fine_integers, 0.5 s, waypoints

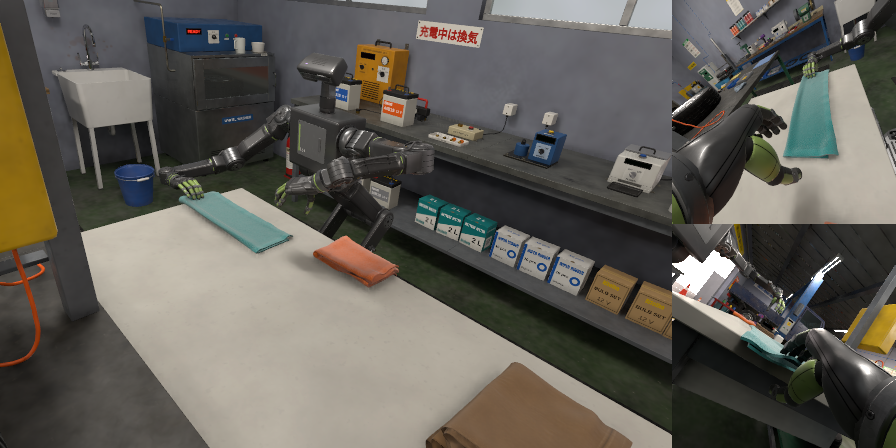R 482 -240 790, -2 79 -61, 0 61 79, 50, tips 15 17 124, 21 82 125, 4 82 125, -13 80 122, -28 81 110. L 434 297 966, -3 -31 -95, -46 85 -26, 67, tips 15 -6 124, 21 -88 125, 4 -88 125, -13 -88 122, -27 -87 110. Base. Camera 1216 1193 1549, -65 -59 -47, -70 71 8
48225,-24045,78997,88,-28057,-13716,5038,1490,1668,12417,2102,8186,12538,402,8226,12543,-1263,8043,12199,-2781,8101,10952,43443,29702,96578,7047,-29244,4474,6706,1460,-560,12447,2137,-8778,12542,358,-8754,12531,-1267,-8822,12173,-2683,-8698,10979,0,0,0

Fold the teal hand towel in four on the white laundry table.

48232,-24008,79505,78,-28062,-13686,3734,1518,2240,12426,2099,7386,12552,402,7468,12539,-1266,7229,12111,-2783,7416,10952,43452,29688,96581,7047,-29245,4465,6757,1464,-527,12446,2130,-8724,12539,362,-8775,12533,-1261,-8768,12172,-2767,-9056,10838,8,2,-3
